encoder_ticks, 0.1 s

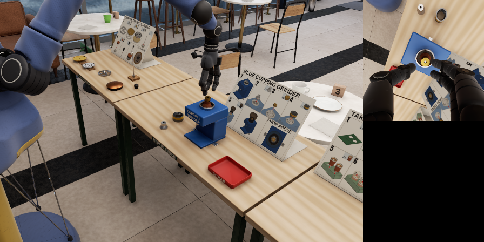R joints 145 15 118 103 33 42 151, 517 -799 1046, 0 0 -100, 99 -14 0, 36, tips 0 -30 176, 15 28 178, -15 28 178. Torso joints 589. Base. Camera -725 -1130 1683, 79 29 -53, 36 -93 2
3697,2214,3386,3221,2426,2524,3768,36,0,-30,176,15,28,178,-15,28,178,589,0,0,2048

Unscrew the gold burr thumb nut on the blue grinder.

3691,2217,3390,3223,2425,2515,3767,36,0,-30,176,15,29,178,-15,28,178,589,0,0,2048
